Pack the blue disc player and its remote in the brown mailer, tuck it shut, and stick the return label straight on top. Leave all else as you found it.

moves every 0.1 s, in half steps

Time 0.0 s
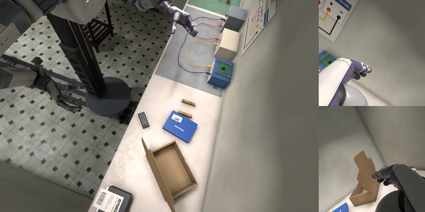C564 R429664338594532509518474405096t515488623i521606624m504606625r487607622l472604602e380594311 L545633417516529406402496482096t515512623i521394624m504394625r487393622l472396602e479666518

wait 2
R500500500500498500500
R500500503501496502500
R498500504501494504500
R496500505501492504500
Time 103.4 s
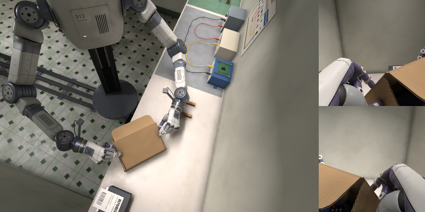C564 R471695285575564514558445440028t515517625i515576626m506543575r490540566l479539559e358674342 L521694309442564449488555583013t515473623i516432625m507456567r490460560l479461554e546679434

R496516508488500494500 L495520506489500495500t500503500i499499500m500500501r500499501l500499500
Rt502502499 Lt501503500m500500502l500500502
Ri500499499 L498508501i500499500m500500503r500500502
Lm500500503r500500502l500501502
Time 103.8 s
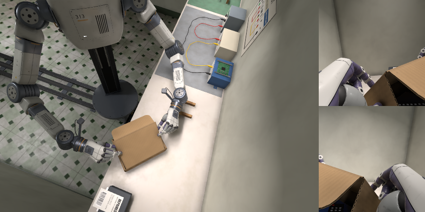C564 R471697285577563511557441443027t515518624i515577625m506543575r490540566l479539559e358678346 L521696310444563446490559580018t514476623i515429625m507456569r490459561l478460556e543682436

Rt502502500 Lt501502501r500500502
Rt501502500 Lm500500502r500500502l501500502
Rt501506500i501494500m500500499r500500499
Rt501511499i501489499m500500497r500500497l500500498
R503502500t501513498i501487498l501500497 Lm500500501r500501501
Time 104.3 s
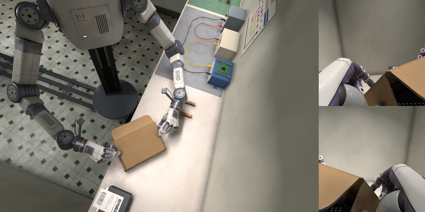C564 R471696285577563511557441443021t514523624i515574625m506543573r490540564l479539558e358678346 L521697310444563446490559580020t514478624i515429625m507456571r490459563l479460558e543682436

R503502500t501507499i501492499m500500497r500500497
Rt501504500i500493499m500500497r500500497l501501497 Lt502503500i500498500
Rt501500501i500496500m500500497 Li500496501
Rt501499501i500497500m500500497r500501498 Li500496500
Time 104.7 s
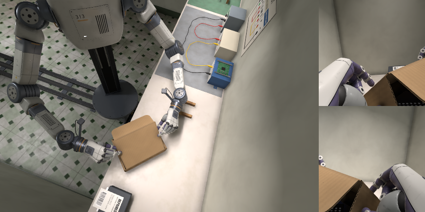C564 R471697285577563511557441443017t514526624i515571625m506544569r490540561l479540555e359678346 L521697310444563446490559580024t514481624i515426626m507456572r490460564l479460558e543682436

Rt501498500i500499500l500501499 Lt502502500i500497500m500500502r500500502l500500502
Rt501498500r500501500l500501500
Rt501497500i500500499m500500501r500501501l500500501 L507492503t502507500i500494500
Rt501495501i500502500m500500503r500500502l501499502 L520480510t503508500l500501500
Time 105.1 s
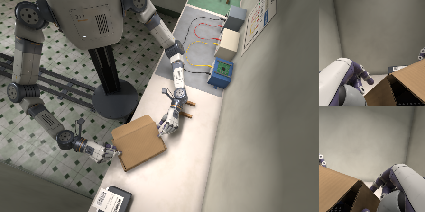C564 R471697285577563511557441443019t514524624i515572625m506543568r490541561l479540555e359678346 L521696310444563446490559580029t514484624i515423625m507457574r490460566l479460560e543682436

Rt502493500i500505500m500500506r500500502l501498503 L527464517500504497500t503512500i500491500
Rt502493501i500505501r500500502l500498503 L526450523505510494500t500506500e545454512
Rt502494500i500504500r500500502l500500502 L515436524512516489500t499507500i500492500e556436502
Rm500500501r500500502l500500502 L499428523517522486500e556426492
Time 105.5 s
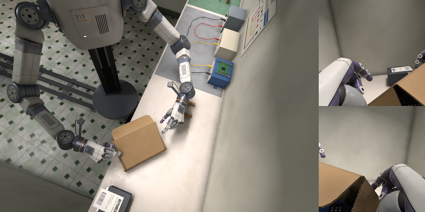C564 R471697285577563511557441443029t514517624i515578626m506543573r490541563l479538558e359678346 L525688314443567452496557582044t516494624i515414625m507456574r490460566l479461559e550674438

Rt502497500m500500501r500500502 L480428520522524482500t499506500i500493500
Rr500500502l500500501 L464432516525516480500i500495500
L454452508526500481500t500503500i500496500
Rt501501500 L448478500524482485500
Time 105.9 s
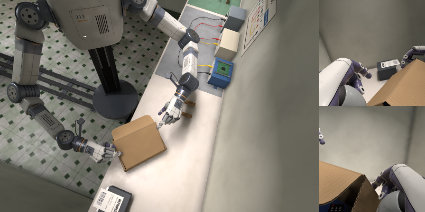C564 R471697285577563511557441443032t515514624i515579625m506543574r490540566l479539560e359678346 L518675317450581470510540591054t515500624i515406625m507456574r490460566l479461559e559660434

Rt501507500i501494500m500500499r500500499l500501499 L445498492521472488500
Rt501513499i501488499m500500497r500500497l501500498 L443506489516466488500
Rt501517498i501483498l501501497 L443506486515464490500
Rt501510498i501488498m500500497r500500497 L445508485515464490500
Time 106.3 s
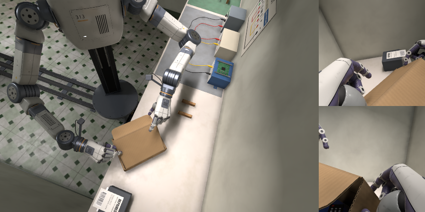C564 R471697285577563511557441443017t514526623i516572625m506543572r490540563l479539557e359678345 L508677315463588470492529595054t515501624i515406625m507456574r490460566l479461559e559656428

Rt501507499i500491499m500500497r500500497l501500497 L447508484515464490500
Rt501502500i500494499m500500497r500500497l500500498 L447508484516464488500
Rt501500501i500496500m500500497r500500497l500500498 L445508485516464488500
Rt501499501i500498500m500500497r500501498 L445508485516464488500
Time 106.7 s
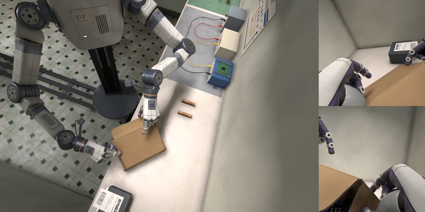C564 R471697285577563511557441443016t514527624i515571625m506544568r490540560l479540554e359678345 L498678312477593473470520593054t515501624i515406625m507456574r490460566l479461559e551661416

Rt501498501m500500499r500501500l500501500 L450510484516466488500t500496500i500504500e447504422
Ri500499500m500500501r500501501 L455514485515468490500t500492501i500508501m500500498r500500498l500499498e447500430
Rt502498500i500499500m500500503r500500502l500500502 L466522487511476492500t500497500i500503500m499500500r499500500l500499500
Rt502498500m500500503r500500502 L481532491507486495500t500491500i500509500m500500499r500500499l500500499
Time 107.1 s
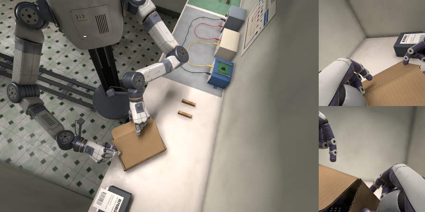C564 R471697285577563511557441443018t514525624i515572626m506543569r490541561l479540555e359678346 L490682310487597477454514588046t515495625i515411626m506457573r490460565l478460559e541662402

Ri500499500m500500503r500499502l500499502 L494536492503494498500t500501500i500500499m500500501r500500501l500500501
Rr500499502 L501536494t500491500i500509500m500500499r500500499l501500500
R493494497t502498500i500500499l501500501 L500526497496500498500t500501500i500498500m500500501r500500501l501500501
R480482490t502495501i500503500m500500502r500500502l501500502e480482492 L500516500491500494500
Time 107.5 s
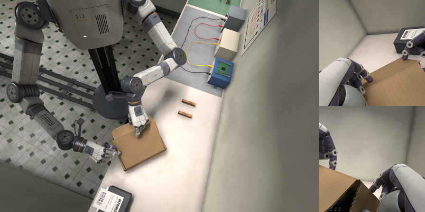C564 R471697285577563511557441443020t514523624i515572625m506543571r491540563l479539557e358678346 L490687309488597477453515587038t515490625i515417626m506456573r490460565l479461559e539664402

R462460488t502492500i500507500m500500502l500500502e463470490 L500512503483500490500t500501500i500503500
R444440491t501492500i500507500m500500503r500500502 L500512503475500486500t500494500i500509500m500500499r500500499l500500499
R435434509497504500500t500497500i500502500r499500502l500500501 L498514504468500483500i500510500m500500497r500500497l500500498
R434436528491510501500 L497514507464500481500
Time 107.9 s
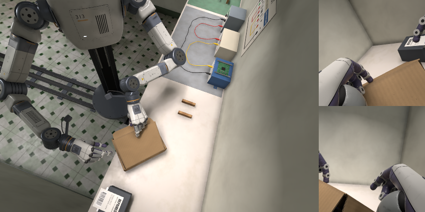C564 R460685285577563509556440443030t515515624i515578625m506543574r490540566l479539559e348672344 L490689308498592460455535582036t515489625i515419626m506456572r490460564l479461558e539668405

R445456540487518502500t500504500i500498500r500500501 L497514507464500481500t500495499i501508499m500500497r500499498l500500498e503526528
R464484538482522503500t500511499i500491499m500500498r500500499l500500499 L498514504468500483500t500495499i501508499r500499498
R479508532481524504500t500505500i500495500m500501500r500500501l500500501 L498514501470500485500t500494499i501508499
R486522515478526504500t500501500i500499500m500500501r500500501l500500501e466422480 L500516500468500483500t500493499i500508499m500500499r500499498l500499499
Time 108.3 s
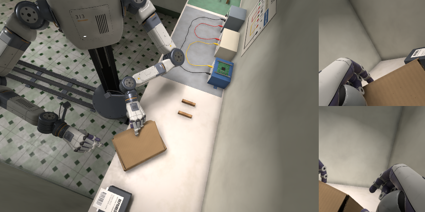C564 R453682291576565492550435442020t515523624i515572625m506544573r490540566l478539559e333660346 L490691309507582444459554574032t516486624i515422625m506456570r490459562l479461556e539673410

R485530496475530503500t500506499i500494499m500500499r500500499l501500499 L500516500464500481500t500494500m500500499
R488542477475532503500t500502500i500497500m500499500r500500499l501500500 L500516503463500480500t500496500i500505500m500500501r499500500
R491544457474532504500t500507499i500492499m500500498r500500498l500500498 L500518503463500480500t499499500i500501500m500500503r500501503l500500502
R495548445475532506500t500495501i500503501m500500501r500500501l500500501 L498524504464500481500t499501500i500498500m500500505r500501505e487524519
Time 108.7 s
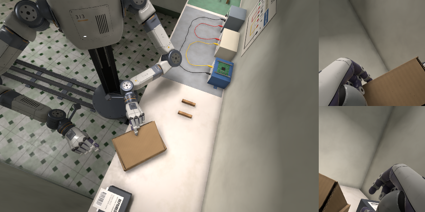C564 R450690284569562463538425446013t515527624i515567625m506543573r490540565l479539558e333655343 L490693308518563424469577556028t516483624i515424625m506457571r490459563l478460557e537679414

R496550436475532506500 L497532507466502483500t499500500i500499500r500501503e486522515
R498552425475532506500 L496532508472502485500r500500502l500500501
R499554412474532504500t500498500 L496532508481500491500t499495500i501500500l501501502
R502552403476530505500e577544484 L494526509497500500500t500492499i501508499m500500499r500500499l501501501
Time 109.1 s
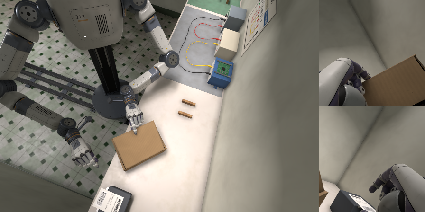C564 R449700268557555439529417452021t515521625i515572626m506543574r490540566l479539560e343664342 L489698310522548415476587543029t515482624i515420625m506456574r490460566l479461559e534683417

R505550398480526502500e585536481 L494522509513500508500t501485498i502517498m500500497r500500497l501500498
R507544399482522503500 L496516508524500513500t501480496i502524496
R505540410485520503500 L497510507529500513500t501485497i502518497m500500497r500500497l501500497
R502528434490516503500 L496504508527500513500t500491498i501512497m500500497r500500497l500500498
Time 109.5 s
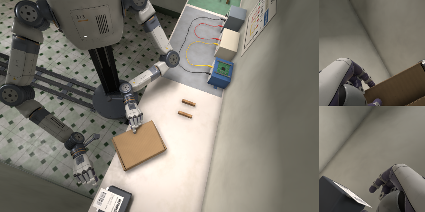C564 R450708249546549426525413458021t515521624i515572626m506543574r490540566l479539560e360670338 L488701312518562424469577556010t516469622i516433624m506456570r490460562l479460556e534683418

R503520456493510500500 L496502508524500513500t500497500i500505499r500500498
R501508477 L496504508521500512500t500501500i500501500m500500501r500500501l500500501
L497504507521500509500t500502500i500498500e510488493
L496504508521500509500t500504500i500497500m500500502
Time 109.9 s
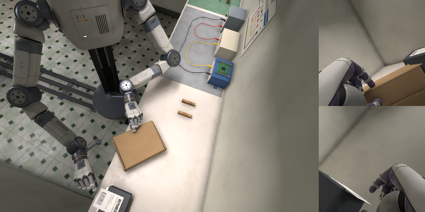C564 R450710245544547423523411460021t515521624i515572626m506543574r490540566l479539560e367672338 L487702314512574434464565566012t516471623i516430625m506456571r490460563l479460556e535682417

L496506508520500510500t500501500i500501500
L496512508513500508500t500502500i500501500
L496518508508500504500t500506501i500498500
L496522508t500515502i500489500m500500502r500500502l500500502
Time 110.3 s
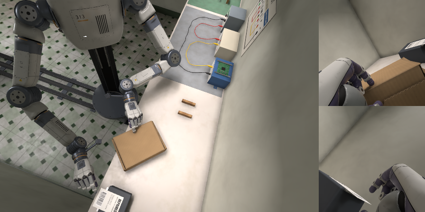C564 R450710245544547423523412460021t515521624i515572626m506543574r490540566l479539560e367672338 L486705315509580440461558571020t516476623i515424625m506456571r490460563l479460557e536681417

L497522507503500500500t500509501i500494500
L497526507t500512501i500489500m500500502r500500502
L498528504i500492500l500500501
L498530504t500507500i500493500m500500501r500500501e496504505
